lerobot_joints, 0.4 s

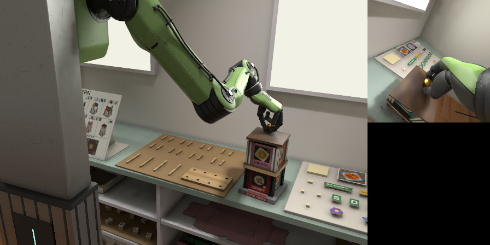R joints 7 39 94 -98 87, 436 -498 256, 3 -2 -100, -1 -100 2, 8, tips 15 35 123, 25 62 125, 6 54 124, -10 43 55. Torso joints 877. Base. Camera -695 -620 685, 87 34 -35, 37 -93 1
{"j1.pos": 7.3, "j2.pos": 38.6, "j3.pos": 93.7, "j4.pos": -98.4, "j5.pos": 87.1, "grip.pos": 8, "thumb_x.pos": 15.4, "thumb_y.pos": 34.9, "thumb_z.pos": 123.1, "index_x.pos": 24.9, "index_y.pos": 61.5, "index_z.pos": 125.4, "middle_x.pos": 6.4, "middle_y.pos": 53.5, "middle_z.pos": 123.8, "ring_x.pos": -9.9, "ring_y.pos": 43.5, "ring_z.pos": 55.1, "t1.pos": 876.9, "forward.pos": 0.0, "left.pos": 0.0, "turn_left.pos": 0.0}

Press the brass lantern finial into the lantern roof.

{"j1.pos": 8.5, "j2.pos": 38.2, "j3.pos": 92.9, "j4.pos": -100.3, "j5.pos": 90.1, "grip.pos": 0, "thumb_x.pos": 18.6, "thumb_y.pos": 60.0, "thumb_z.pos": 113.0, "index_x.pos": 20.8, "index_y.pos": 42.5, "index_z.pos": 118.4, "middle_x.pos": 5.2, "middle_y.pos": 44.4, "middle_z.pos": 118.7, "ring_x.pos": -9.9, "ring_y.pos": 43.5, "ring_z.pos": 56.1, "t1.pos": 876.9, "forward.pos": 0.0, "left.pos": 0.0, "turn_left.pos": 0.0}
